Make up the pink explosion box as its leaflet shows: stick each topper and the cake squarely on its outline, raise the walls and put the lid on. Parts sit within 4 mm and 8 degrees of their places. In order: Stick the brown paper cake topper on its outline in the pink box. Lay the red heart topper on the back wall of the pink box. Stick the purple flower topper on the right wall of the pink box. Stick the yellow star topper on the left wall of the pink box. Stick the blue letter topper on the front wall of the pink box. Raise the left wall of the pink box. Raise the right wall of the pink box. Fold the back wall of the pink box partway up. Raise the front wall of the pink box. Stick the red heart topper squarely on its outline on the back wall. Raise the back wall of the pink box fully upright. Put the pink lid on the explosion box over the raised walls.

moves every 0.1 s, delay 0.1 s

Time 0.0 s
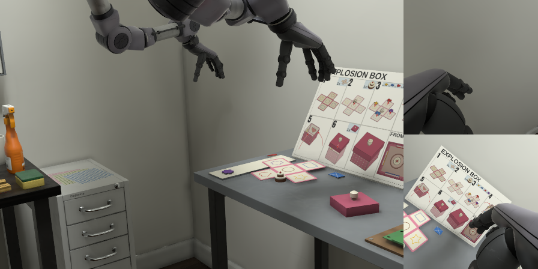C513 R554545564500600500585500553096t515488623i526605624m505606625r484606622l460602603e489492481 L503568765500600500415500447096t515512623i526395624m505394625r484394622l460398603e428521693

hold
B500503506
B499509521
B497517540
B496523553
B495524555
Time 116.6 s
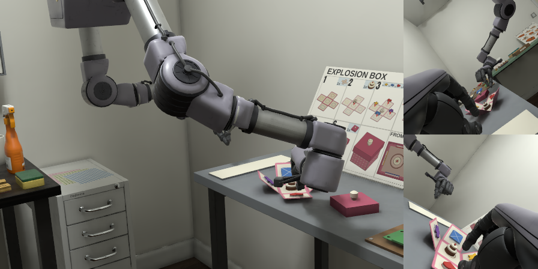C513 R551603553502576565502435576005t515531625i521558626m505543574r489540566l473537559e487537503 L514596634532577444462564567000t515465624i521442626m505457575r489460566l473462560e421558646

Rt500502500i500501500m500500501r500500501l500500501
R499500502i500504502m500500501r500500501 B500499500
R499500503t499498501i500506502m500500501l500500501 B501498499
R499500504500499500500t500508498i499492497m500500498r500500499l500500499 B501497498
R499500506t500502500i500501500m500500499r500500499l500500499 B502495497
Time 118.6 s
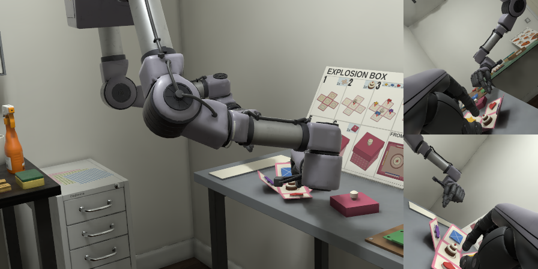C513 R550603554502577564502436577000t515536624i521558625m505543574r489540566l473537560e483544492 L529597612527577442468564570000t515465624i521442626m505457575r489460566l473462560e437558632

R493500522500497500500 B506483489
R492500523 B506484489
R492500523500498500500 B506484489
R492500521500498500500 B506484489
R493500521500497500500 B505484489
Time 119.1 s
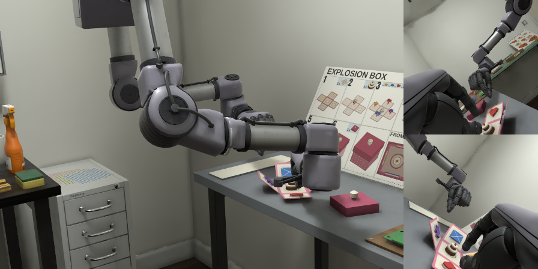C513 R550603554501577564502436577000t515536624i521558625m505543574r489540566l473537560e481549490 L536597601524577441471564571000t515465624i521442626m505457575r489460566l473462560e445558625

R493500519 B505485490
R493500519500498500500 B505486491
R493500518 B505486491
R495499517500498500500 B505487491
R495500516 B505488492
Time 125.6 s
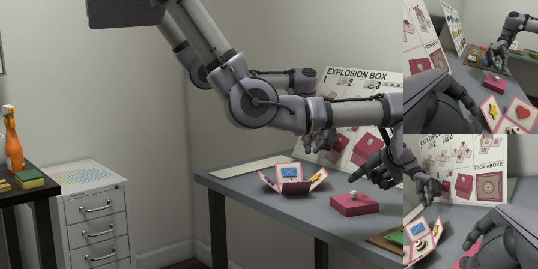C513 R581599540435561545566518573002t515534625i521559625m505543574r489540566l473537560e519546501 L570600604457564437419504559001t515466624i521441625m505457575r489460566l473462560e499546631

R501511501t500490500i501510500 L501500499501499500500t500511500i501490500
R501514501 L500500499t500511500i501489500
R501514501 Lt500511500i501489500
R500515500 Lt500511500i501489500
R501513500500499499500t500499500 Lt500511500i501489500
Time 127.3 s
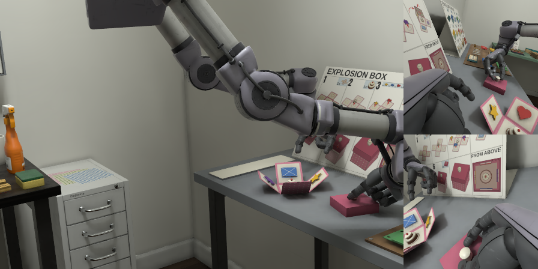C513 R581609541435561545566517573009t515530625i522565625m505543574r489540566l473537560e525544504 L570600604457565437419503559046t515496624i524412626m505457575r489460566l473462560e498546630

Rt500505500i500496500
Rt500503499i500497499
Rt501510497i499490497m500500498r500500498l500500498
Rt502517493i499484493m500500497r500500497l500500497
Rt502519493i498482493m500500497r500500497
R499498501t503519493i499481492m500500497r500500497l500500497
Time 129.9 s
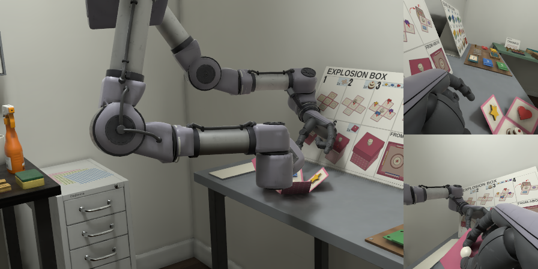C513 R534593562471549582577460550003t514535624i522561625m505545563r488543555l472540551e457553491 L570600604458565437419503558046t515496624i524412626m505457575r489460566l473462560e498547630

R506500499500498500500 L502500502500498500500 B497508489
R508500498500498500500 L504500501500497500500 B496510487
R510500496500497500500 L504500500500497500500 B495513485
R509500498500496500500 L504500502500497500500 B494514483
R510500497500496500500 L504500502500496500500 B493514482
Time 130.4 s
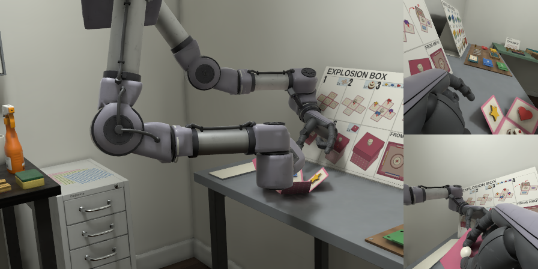C513 R535593562471549582577460550003t514535624i522561625m505545563r488543555l472540551e456554494 L570600604457565437419503558046t515496624i524412626m505457575r489460566l473462560e497547633

R511500497500497500500 L505500501500496500500 B493514481
R510500496500497500500 L504500501500496500500 B494514482
R509500497500497500500t506519493i498481492 L504500501500497500500 B494514483
R510499498500497500500 L504500502500497500500 B494512485
R508500498500497500500 L504500501500497500500 B495511486
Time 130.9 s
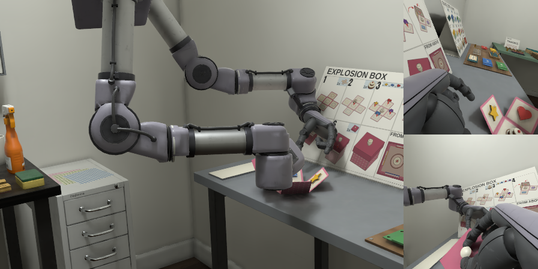C513 R534593562472549583577460550003t514535624i522561625m505545563r488543555l472540551e455555500 L570600603457565437419503558046t515496624i524412626m505457575r489460566l473462560e496547637

R506500497 B496509489
R505500498500498500500 L503499500500498500500 B497507491
R502500499 B498504495
R501500499
hold
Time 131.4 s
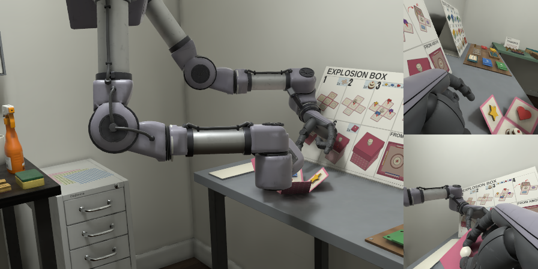C513 R534593562471549583577460550003t515535624i522561625m505545563r488543555l472540551e454555504 L570600603457565437419503558046t515496624i524412626m505457575r489460566l473462560e496547639

hold
hold
R499503501 L499507501
R499506502499501500500 L498514502
R499509503499501501500 L497521502
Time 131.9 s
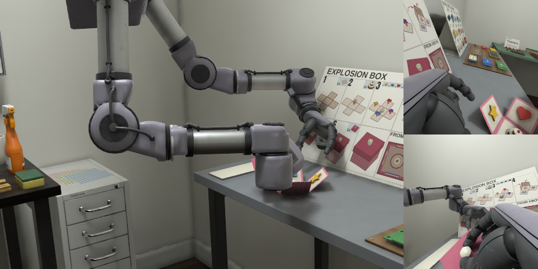C513 R534593561471549583577460550003t515535624i522561625m505545563r488543555l472540551e454555504 L570601603457564437419503558046t515496624i524412626m505457575r489460566l473462560e496547639

R500510503498501501500 L496523499
R501511503498502501500 L497519490
R501511503498502500500 L498512481
R501510502498501500500 L498506478
R501507501499501501500 L499502482
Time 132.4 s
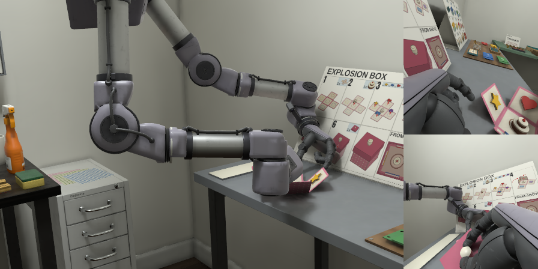C513 R534598563473551582579462549003t515535624i522561625m505545563r488543555l472540551e454556507 L568610600457564437419503558046t515496624i524412626m505457575r489460566l473462560e499545638

R501503501 L500500490
L500500496
hold
L500500500499500500500
hold
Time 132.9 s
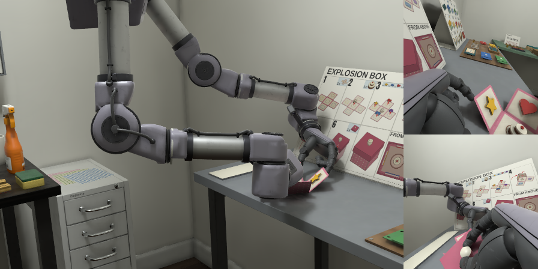C513 R534600563473551582579464549003t515535624i522561625m505545563r488543555l472540551e454557508 L568611595457565437419503558046t515496624i524412626m505457575r489460566l473462560e499545635

hold
hold
hold
R505496504499500500500 L496498497t500498500i499504500
R509492508498500501500 L492496494t500494500i499507500
R510491509 L490495494t500491500i499510500
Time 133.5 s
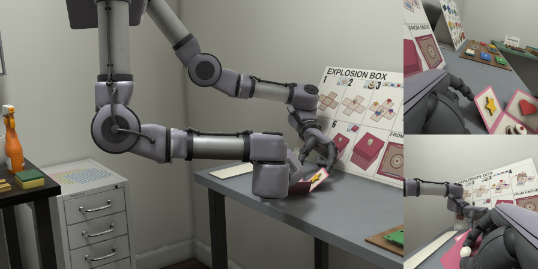C513 R535600564473551582579464549003t515535624i522561625m505545563r488543555l472540551e455557508 L568610594457564436419504558046t515496624i524412626m505457575r489460566l473462560e498546635

R507493506499500502500 L493495496t500490500i499510500
R507494506498500502500 L495496498t500491500i499511500
R507494506498500502500 L495496498t500491500i499511500
R508494507 L496496498t500492500i499505500
R508495506499500501500 L496496497t500492500i499505500
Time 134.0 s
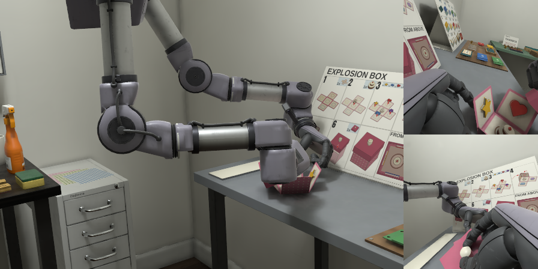C513 R539596568472553580580468550003t515535624i522561625m505545563r488543555l472540551e457558513 L564608592457564436419503558025t515482625i523428626m505457575r489460566l473462560e492549632

R508495506498500502500 L496497497t501498499i500506499
R508496507498500502500 L496497498t501490498i499515497m500500497r500500497l500500498
R508496507498500502500 L496498498t502488497i499516495
R508496507 L496498497m500500497r500500497l500500497
R508496507498500501500 L496498497i500503499m500500497r500500497
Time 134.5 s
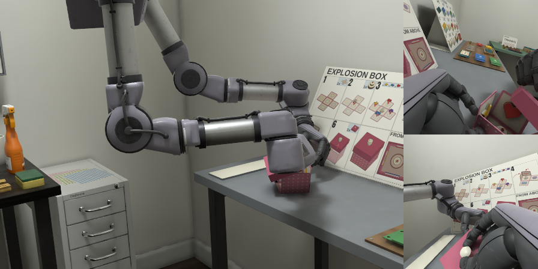C513 R543594571470554578581472551003t515535624i522561625m505545563r488543555l472540551e460558517 L562607591457564436419504558005t515470623i521444623m505457572r489460564l473462558e489551631

R507497507498500501500 L496498497t499501501i500499502m500500497l500500498
R508496507499500502500 L496499497t499503501i500498502m500500497r500500497l500500498
R508497506499500502500 L495499496i500493502m500500497r500500497l500500498
R507498505498500502500 L496499496t500501501i501493501r500499498l500499498
R506499506498500502500 L496499496r500499500
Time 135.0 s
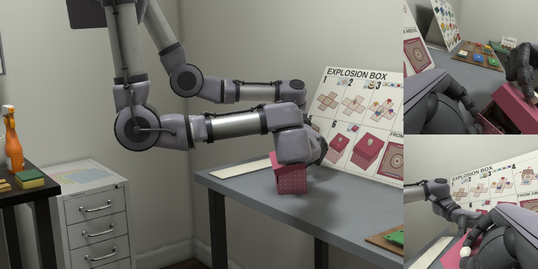C513 R547592575468556577582475552003t515535624i522561625m505545563r488543555l472540551e464559522 L560606589457564436419503558003t515468623i521444624m505457568r489460559l473462555e486552629

R506500505497500503500 Ll500499500
R504501503496500504500 Lt500501500m500500501r500500501
R504502504493500507500 Li499505500m500500502r500500502l500500501
R506503505490500511500 Lt500502501m500500503l500501502
R507503506488500513500 Lt500502501i500503501r500501502
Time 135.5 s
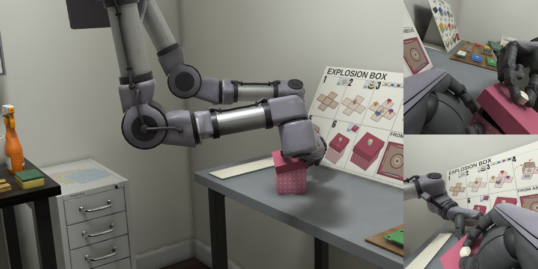C513 R549592577464559573583485553003t516535624i522561625m505545563r488543555l472540551e467559527 L559606588457564436419503558006t515469623i522440624m505457568r488459560l473461554e485552629

R507504506487500514500 Lm500500502r500501502l500501502
R506506506487500514500 Lt500501500m500500502r500501502l500500502
R506506506487500513500 Lt500499500i500501500m500500502r500500502
R504504504491500508500 Lm500500502
Lt501500500r500500501l500500501
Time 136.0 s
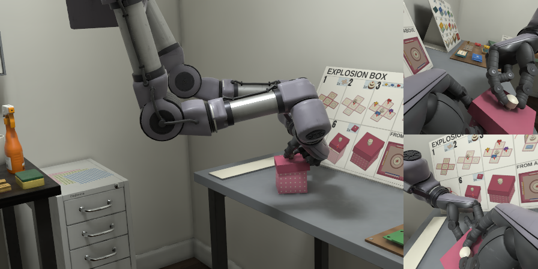C513 R552595579450563559583516553004t515533624i522559625m505545563r488543555l472540551e475557538 L559606589457564436419503558007t515471624i521441626m505457571r489460563l473462557e485552629

Ri499484494 Lr500500501
hold
R501501500500500500500
R501503499501500504500 L503501503m500500501
R500505497502500507500 L507502507
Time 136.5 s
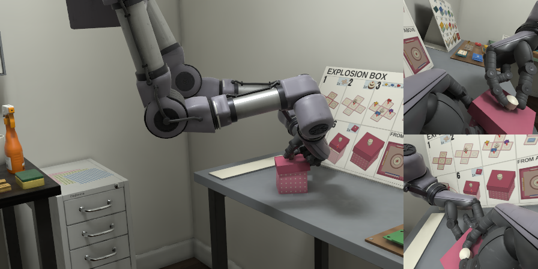C513 R552595580448564557583520552005t514532625i521558625m505545563r488543555l472540551e477556540 L559606589457564436419503558007t515471624i521441626m505457572r489460564l473462558e485552629

R500506497501500506500 L512501513
R499506499t507522492 L513498518t500501500i501493500
R500506500 L510493526t499500500i501493500m500500501r500500502l500500501
R500505500 L506487530t500501500i501493500
R500504500 L500482532
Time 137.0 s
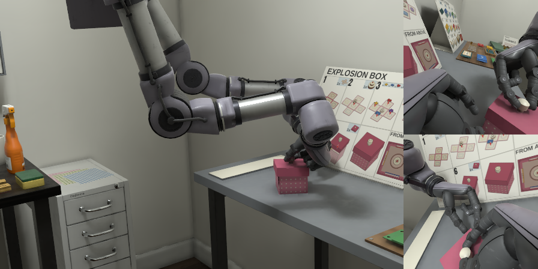C513 R552598579444559558581526553004t515533624i522559625m505545563r488543555l472540551e479556538 L564605596457564436419503558009t515472624i522438626m505457574r489460565l473462558e490550635

L495480530t500501500
R499503500 L494486519
hold
hold
L500500500
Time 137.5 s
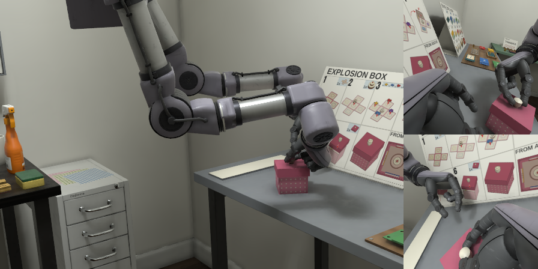C513 R552598579444559558581525553004t515533624i521559625m505545563r488543555l472540551e479556538 L563598608457564436419504558011t515472624i522435625m505457574r489460566l473462559e487552642

hold
hold
L500500501
hold
L500500501
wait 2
Rt502511497i499492497 L498497502
R499501500t500501500i500499500 L495494504
Rt500499500i500501500 L492492506
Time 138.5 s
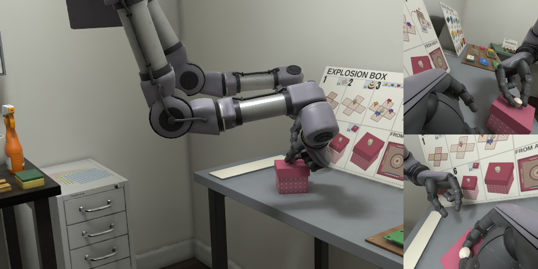C513 R552598579444559558581525553005t515533625i522559625m505545563r488543555l472540551e479556538 L563598608457564436419504558011t515472624i522435625m505457574r489460566l473462559e487552643

R498500500 L491490507
R499499500t501500500i500501500 L490488508
R499497500t500499500 L490489508
R501491498t501495500i501504500m500500501 L490488507
R503483495t500491499i501509499m500499505r500498505l500499504 L491489507
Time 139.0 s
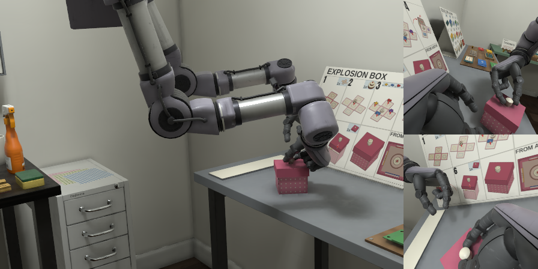C513 R552597579444559558581526553008t515530625i522562626m505545563r488543555l472540551e479556538 L558592612457564436419503558011t515472624i522435625m505457574r489460566l473462559e481554646

R506474487t500490500i501512500m500499506r500498508l501497505 L492490506
R508470478t500491500i501510501m500500506r500498508l501498506 L494493505
R510472469t500495500m500500506r500499505l500499505 L497496502
R510479464i500502500m500500505r500500503
R509486465r500500502l500500502
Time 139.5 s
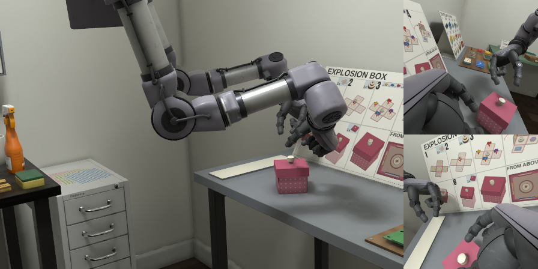C513 R555585571444560558581525552026t515519625i523575626m505544570r489540564l473538557e482556531 L554588614457564436419503558011t515472624i522435625m505457574r489460566l473462559e476555649

R507491472m500500502
R503496484
hold
L499500501
hold
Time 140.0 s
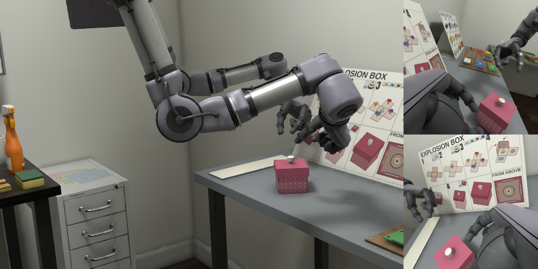C513 R558581559444559558581526553027t515518624i523575626m505543574r489540566l473538559e485555519 L554588614457564436419503558011t515472624i522435625m505457574r489460566l473462559e477555649

L500500500
hold
hold
hold
hold
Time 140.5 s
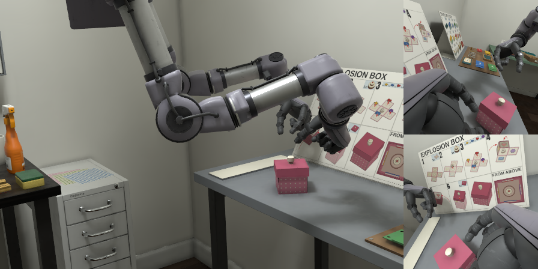C513 R558581559444559558581526553027t515518624i523575626m505543574r489540566l473538559e485555519 L554588614457564436419503558011t515472624i522435625m505457574r489460566l473462559e476555649

hold
hold
hold
hold
hold
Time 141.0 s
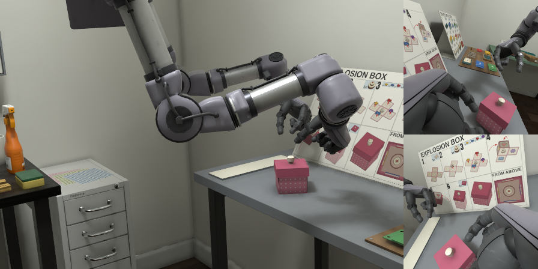C513 R558581559444559558581526553027t515518624i523575626m505543574r489540566l473538559e485555519 L554588614457564436419503558011t515472624i522435625m505457574r489460566l473462559e476555649

done
